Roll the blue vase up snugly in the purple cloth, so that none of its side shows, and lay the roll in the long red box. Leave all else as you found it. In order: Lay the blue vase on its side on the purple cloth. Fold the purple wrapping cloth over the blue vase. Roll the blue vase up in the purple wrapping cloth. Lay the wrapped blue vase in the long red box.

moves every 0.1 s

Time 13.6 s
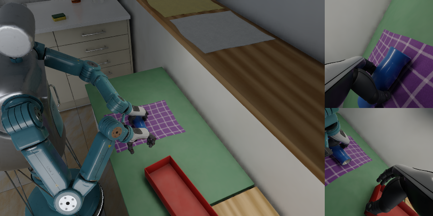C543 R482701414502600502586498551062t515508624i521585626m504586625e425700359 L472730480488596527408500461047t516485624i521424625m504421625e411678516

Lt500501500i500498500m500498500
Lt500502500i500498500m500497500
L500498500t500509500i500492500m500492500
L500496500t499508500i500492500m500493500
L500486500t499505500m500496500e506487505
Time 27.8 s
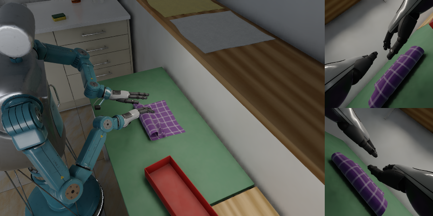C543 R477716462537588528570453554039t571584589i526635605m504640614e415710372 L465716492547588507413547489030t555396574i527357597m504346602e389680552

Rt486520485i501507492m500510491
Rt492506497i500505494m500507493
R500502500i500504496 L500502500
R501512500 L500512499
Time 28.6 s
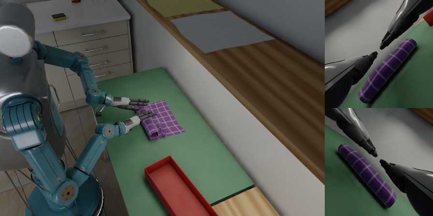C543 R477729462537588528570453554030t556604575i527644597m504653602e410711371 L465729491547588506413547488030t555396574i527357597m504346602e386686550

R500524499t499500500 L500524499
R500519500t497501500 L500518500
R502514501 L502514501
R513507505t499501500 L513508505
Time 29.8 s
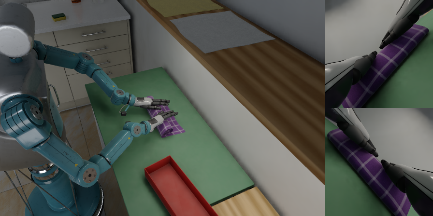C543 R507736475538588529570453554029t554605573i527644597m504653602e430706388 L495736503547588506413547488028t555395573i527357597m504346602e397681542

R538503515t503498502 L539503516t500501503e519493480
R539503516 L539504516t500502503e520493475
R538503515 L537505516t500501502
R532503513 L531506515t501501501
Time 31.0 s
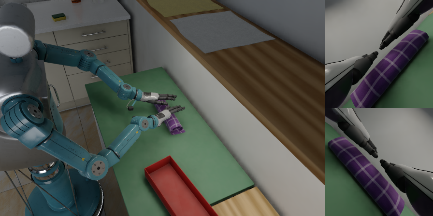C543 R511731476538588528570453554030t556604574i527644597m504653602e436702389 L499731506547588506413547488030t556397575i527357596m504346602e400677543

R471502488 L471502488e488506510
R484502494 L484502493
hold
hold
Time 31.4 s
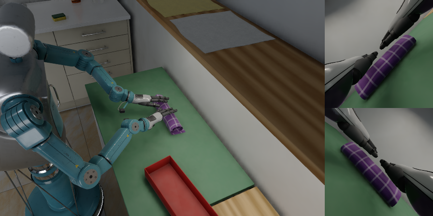C543 R503731473538588529570453554030t556604574i527644597m504653602e431705384 L491731502547588506413547488030t556396575i527357596m504346602e397679545

hold
hold
hold
R499507499 L499507499
R498514499 L497514499
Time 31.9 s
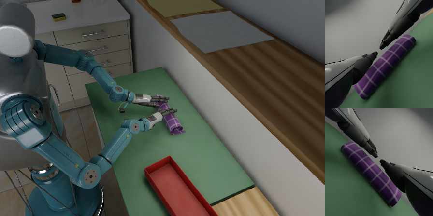C543 R503732473538588528570453554030t556604574i527644597m504653602e430705384 L491732502547588506412547488030t556396575i527357596m504346602e397679545

R497516499 L496516498
R499514500 L499514499
R511507505 L511508504
R524502510 L523503510i500501502
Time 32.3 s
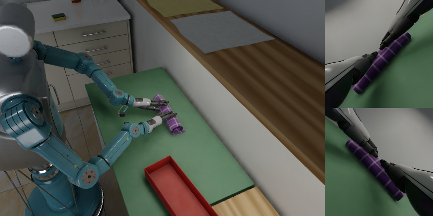C543 R504737473538588529570453554030t556604574i527645595m504653602e429706386 L492737502547588506413547488031t556396575i527355594m504346602e396682542

R533500513 L533500514e517491487
R536499515 L537499516i500502503e520489483
R537498515 L538498515e520490478
R536499515 L537499515
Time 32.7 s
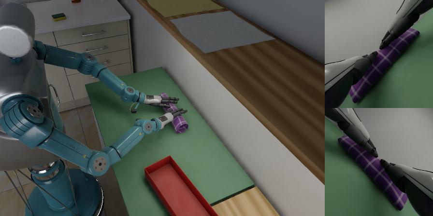C543 R519737480537588529570453554029t556604574i527644597m504653602e440699396 L507737509547588506413547488029t556396573i527357597m504346602e404678535

R531501512 L531501513i500499499
R524500509 L524500510
R513492505500500500500t500499502 L513490506t500501502
R504485502 L503479503
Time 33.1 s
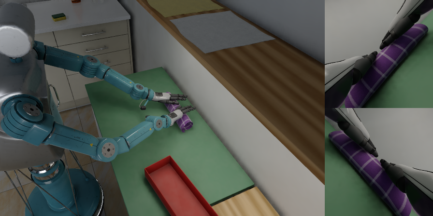C543 R529736484537588529570453554030t556604574i527644597m504653602e447692404 L517735513546588506412547488030t556396574i527356597m504346602e410676527

R499479503500501501500 L491473507501500502500
R496478504499503502500t499500500 L479475512500501504500t501500500e490479542
R495479507498504504500t500500499 L470479518499501506500e484477547
R494480510497505505500 L463483522499501507500e479476547
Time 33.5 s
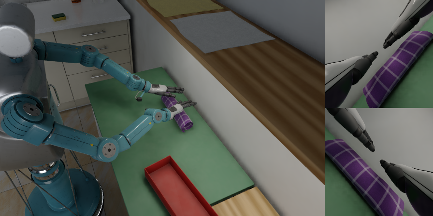C543 R528727485535590526573456552030t555604575i527644597m504653602e448691404 L510725518542590505410543489031t557397575i527356597m504346602e405668543

R492479513496506506500 L460484523499501508500
R490479515495507507500 L460483523499501509500t498499500
R490480515495508508500 L461483523499501509500
R491480515496508508500 L461483524499501508500
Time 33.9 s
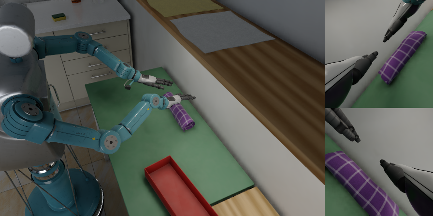C543 R524718491528594517582467546030t556603574i527644597m504653602e449688412 L493718527532595504406532490030t556396575i527356597m504346602e395658560

R491482513496508507500 L461483523499501508500t501500500
R492484512496507506500 L463483522499501508500e472474524
R494487510497505505500 L470487518499501507500e477477518
R495490508497504504500 L478491513499501505500t499500500
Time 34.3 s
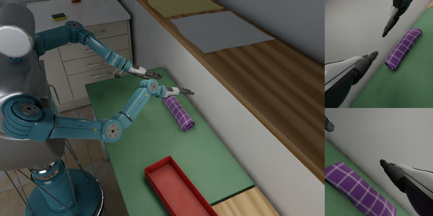C543 R521711496520597510589478539030t556603574i527644597m504653602e449682421 L477711536523597502403523491031t557397574i527356597m504346602e383649570

R497495504 L488495507t498499500
L496498502500500502500
Lt500499500
Lt500500499
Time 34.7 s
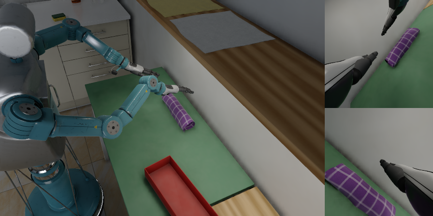C543 R520710497519598508590480538030t556603574i527644597m504653602e449680423 L474710538520598502402520491030t556396574i527356597m504346602e380647571

Lt501500500
Lt499500500
L500500501t499500500
R500500501
Lt498499500
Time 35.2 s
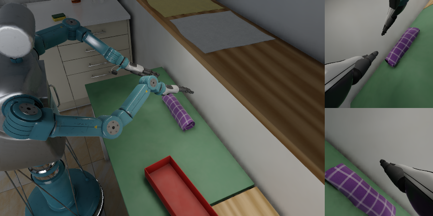C543 R520710497519598508590480538030t556603574i527644597m504653602e449680423 L474710538520598502402520491031t557397574i527356597m504346602e380647571

hold
Lt498499500
Lt501501500
Rt503499501i500498502 Lt501500500
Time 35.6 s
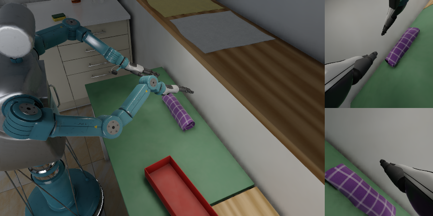C543 R520710497519598508590480538030t556603574i527644597m504653602e449680423 L474710538520598502402520491030t555396574i527356597m504346602e380647571

Rt518482512i498490510m500494506
Rt521453530i496478520m500479516
Rt499424544i495469522m500466519
Rt457410540i497477515m500465515
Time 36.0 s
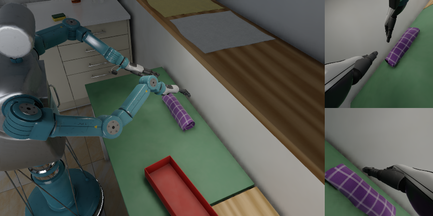C543 R520710497519598508590480538060t571547612i522616620m504626620e449680423 L474710538520598502402520491030t556396574i527356597m504346602e380647571

Rt446428522i498483509m500476508
Rt457462506m500486503
Rt481480497
Rt489491497
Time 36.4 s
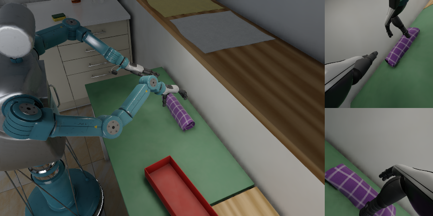C543 R520710497519598508590480538096t522493625i521606624m504607625e449680423 L474710538520598502402520491030t556396574i527356597m504346602e380647571

hold
hold
hold
hold
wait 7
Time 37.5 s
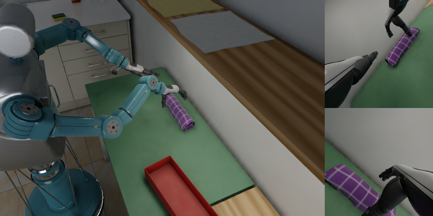C543 R520710497519598508590480538096t515488623i521606624m504606625e449680423 L474710538520598502402520491030t556396574i527356597m504346602e380647571

R506513505500502501500e504490503
R511525509500503501500e505482510
R510530507500503500500e503485510
R505531504e500492508
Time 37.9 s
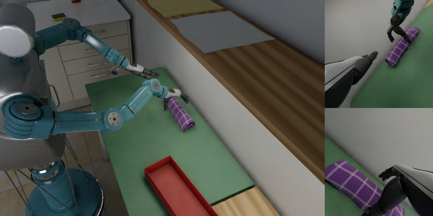C543 R523720500518598507592481534096t515488623i521606624m504606625e451675427 L474710538520598502402520491030t556396574i527356597m504346602e380646571

R502530501e498496506
R500525500e497498505
R500514500
hold
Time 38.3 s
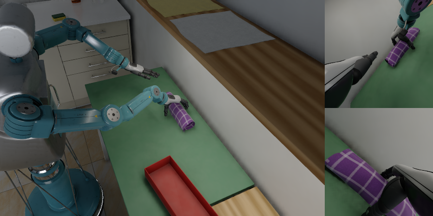C543 R523729500518598507592480534096t515488623i521606624m504606625e450674429 L474710538520598502402520491030t556396574i527356597m504346602e380646571

hold
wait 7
Rt500508502i500494501m500497500
Rt500511502i500491501m500495500
R500499500i500492501m500495500e503497498
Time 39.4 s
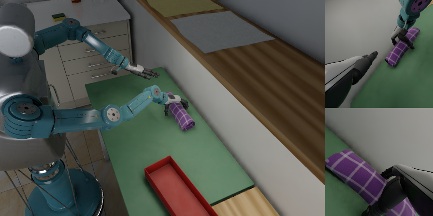C543 R523729500518598507592480534093t515494624i521600625m504604625e450674429 L474710538520598502402520491030t556396574i527356597m504346602e380646571

Rt500506500i500494500m500495500e504496498
Rt500504500i500494500m500495500
Rt500504500i500494500m500495500
Rt500505500i500494500m500495500
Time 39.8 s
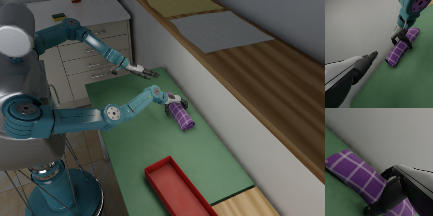C543 R523729500518598507592480534079t516501624i521592625m504597625e451673429 L474710538520598502402520491030t556396574i527356597m504346602e380646571

Rt500505500i500494500m500495500e502496499
Rt500504500i500494500m500495500
R500501500t500504500i500494500m500495500
Rt500504500i500494500m500495500e502497499
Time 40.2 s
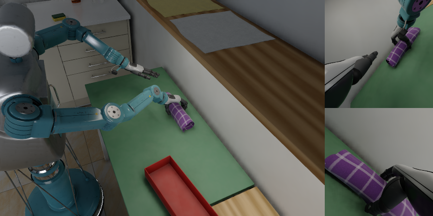C543 R523729500518598507592480534068t516506624i521586625m504591625e451672429 L474710538520598502402520491030t556396574i527356597m504346602e380646571

Rt500504500i500494500m500495500
Rt500504500i500495500m500495500
Rt500504500i500495500m500495500
Rt500504500i500495500m500495500e502496499
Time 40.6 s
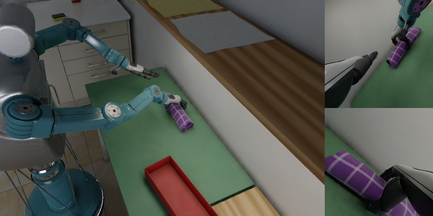C543 R523729500518598507592480534057t516511624i521579625m504585625e452671428 L474710538520598502402520491030t556396574i527356597m504346602e380646571

Rt500504500i500495500m500495500
Rt500504500i500495500m500495500
Rm500495500
Rt500505500i500495500m500495500e502495500
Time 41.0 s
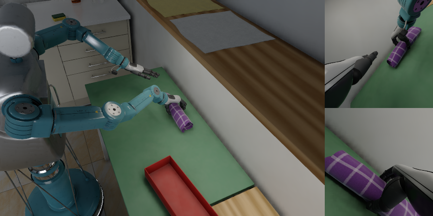C543 R523729500518598507592480534052t515511625i521577625m504579625e453670428 L474710538520598502402520491030t556396574i527356597m504346602e380646571

Rt499500500i500495500m500495500
Ri500495500m500495500
R500500500t500501500i500494500m500495500
Rt500501500i500494500m500495500
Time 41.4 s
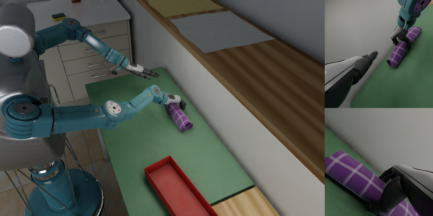C543 R523729500518598507592480534051t515508625i521573626m504575626e453669428 L474710538520598502402520491030t556396574i527356597m504346602e380646571

Rt500501500i500493500m500494500
Rt500501500i500492500m500494500
Rt500501500i500491499m500494499
Rt500501500i500490499m500493499
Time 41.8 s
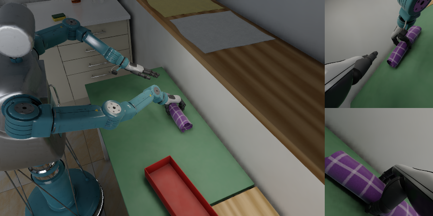C543 R523729500518598507592480534050t515505624i521570627m504571626e453669428 L474710538520598502402520491030t556396574i527356597m504346602e380646571

Ri500495499m500493499
Rt500503500m500494499
Rt500503500m500493499
R499499500t500509500i500492498m500496498
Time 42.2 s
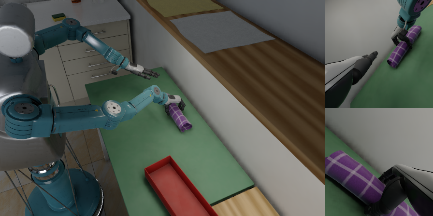C543 R523729500518598507592480534050t515502624i521567626m504567626e453669428 L474710538520598502402520491030t556396574i527356597m504346602e380646571

R499490500t501522500i499485496m500493497e507494493
R499480499t502534496i499478492m500489495e511491488
R498473499t502537495i499476491m500488495e511489487
R497472499t502537495i499475491m500487495
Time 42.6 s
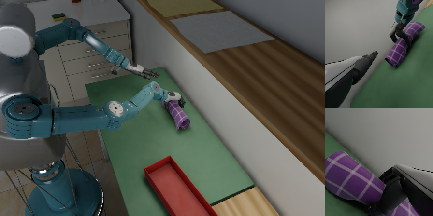C543 R523723499519598507592480534048t515504624i522566626m504567626e456666424 L474710538520598502402520491030t556396574i527356597m504346602e380646571

R498474499
R499479499t502537495
R500487500m500486495
hold
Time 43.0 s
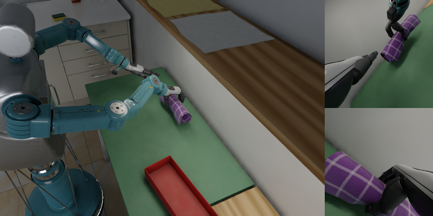C543 R522714499519598507592480534048t515504624i522566626m504567626e459663422 L474710538520598502402520491030t556396574i527356597m504346602e380646571

R499499500
hold
hold
hold
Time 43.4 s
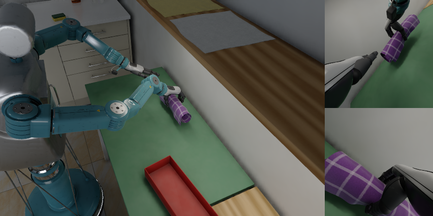C543 R522714499518598507592480534048t514504624i522566626m504567626e459663421 L474710538520598502402520491030t556396574i527356597m504346602e380646571

hold
hold
hold
hold
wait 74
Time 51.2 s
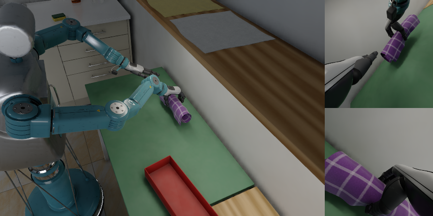C543 R522714499518598507592480534047t514504624i522566626m504567626e459663421 L474710538520598502402520491030t556396574i527356597m504346602e380646571

R500495485500499501500
R500490469499499502500
R501487456499499503500
R501486453499498504500e513493449
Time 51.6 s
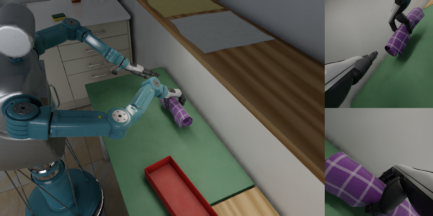C543 R522711488516598506592482536047t514504624i522566626m504567626e463663408 L474710538520598502402520491030t556396574i527356597m504346602e380646571

R501485450498498504500e510490449
R500485449498498504500e505490450
R500486449499498504500e501491452
R501489449499498504500e498491453
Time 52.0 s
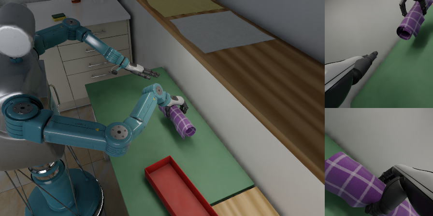C543 R522705467511599505591488539047t514504624i522566626m504567626e466659387 L474710538520598502402520491030t556396574i527356597m504346602e380646571

R501493448498497504500
R501496448498497503500
R500497448499497503500
R500498448499497503500
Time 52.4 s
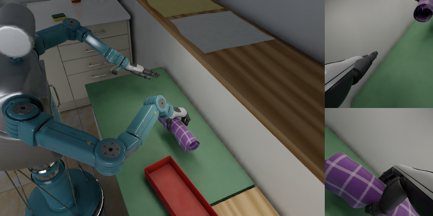C543 R523703444507600503590492543048t514504624i522566626m504567626e462657367 L474710538520598502402520491030t556396574i527356597m504346602e380646571

R501499448499498503500
R501499448499498503500e483490464
R500499448498497503500i498474490e482488466
R500499448498497502500e481490469
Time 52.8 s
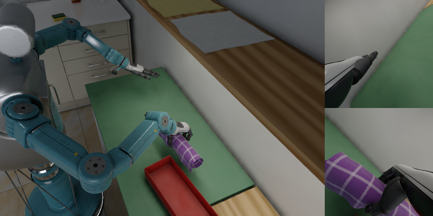C543 R523703422503600502588496547048t514504624i522566626m504567626e455653352 L474710538520598502402520491030t556396574i527356597m504346602e380646571

R501499448499497502500e481491472
R501500448499498503500
R500503448499498502500
R500505448499498501500
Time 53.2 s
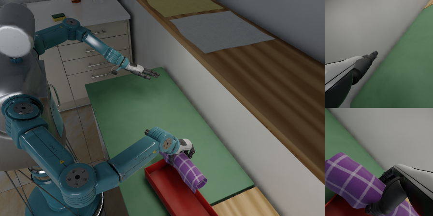C543 R523703402501600501587499549048t514504624i521566626m503567626e447650340 L474710538520598502402520491030t556396574i527356597m504346602e380646571

R500508448500497501500
R500509451
R500507460500498500500
R500505472
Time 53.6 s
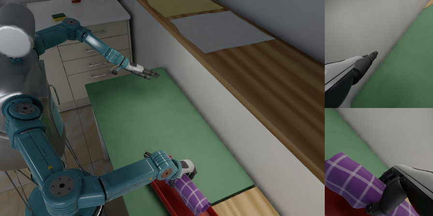C543 R523707379500600501585500553048t514504624i521566626m503567626e440648334 L474710538520598502402520491030t556396574i527356597m504346602e380646571

R500503485
hold
hold
hold
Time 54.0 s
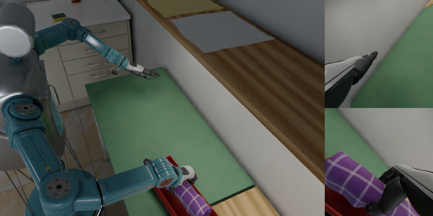C543 R523708375500600501585500553048t514504624i521566626m503567626e439648333 L474710538520598502402520491030t556396574i527356597m504346602e380646571

hold
hold
R498510500
R497521500
R497528499499500500500
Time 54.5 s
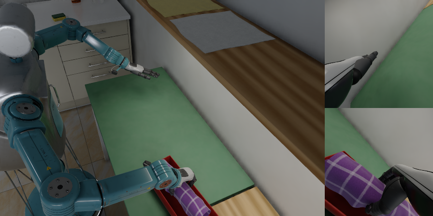C543 R522713375500600500585500553048t514504624i521566626m503567626e439649333 L474710538520598502402520491030t556396574i527356597m504346602e380646571

R499526499
R499522499
R498517500
R498514499
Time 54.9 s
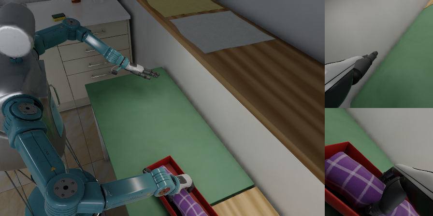C543 R522723375500600500585500553048t514504624i521566626m503567626e440652334 L474710538520598502402520491030t556396574i527356597m504346602e380646571

R497512498
R497512498
R497511498
R499506499
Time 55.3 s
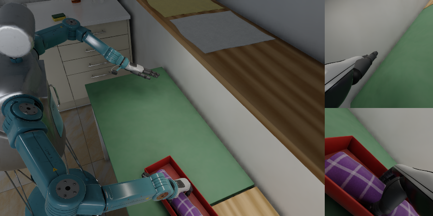C543 R521728374500600500585500553048t514504624i521566626m503567626e440654335 L474710538520598502402520491030t556396574i527356597m504346602e380646571

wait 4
R500502500
R500503500
R500503500
hold
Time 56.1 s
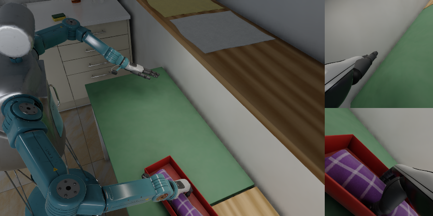C543 R521729374500600500585500553047t514504624i521566626m503567626e440654335 L474710538520598502402520491030t556396574i527356597m504346602e380646571

hold
R499502500t503536495i499476491
R499501500t502529497i500485495m501494497
Rt501514500i500505499m501509499
Rt501503500i501519499m501518499
Rt501500500i500519499m500517499
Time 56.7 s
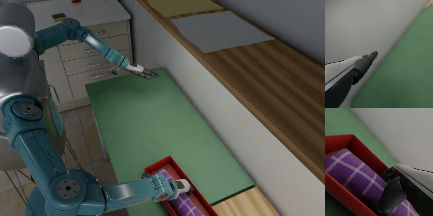C543 R521729374500600500585500553054t515510624i521578626m504579626e440654335 L474710538520598502402520491030t556396574i527356597m504346602e380646571

Ri500517499m500513500
Ri500506500m500505500
R500498500m500501500
R500489500i500498500
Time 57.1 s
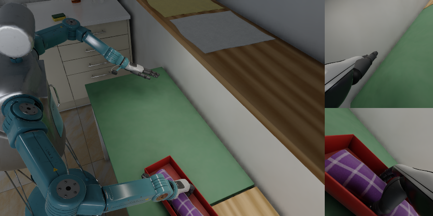C543 R520729374500600500585500553067t515506624i521588626m504587625e440654335 L474710538520598502402520491030t556396574i527356597m504346602e380646571

R500480500
R500475500
R500475500
R500474500
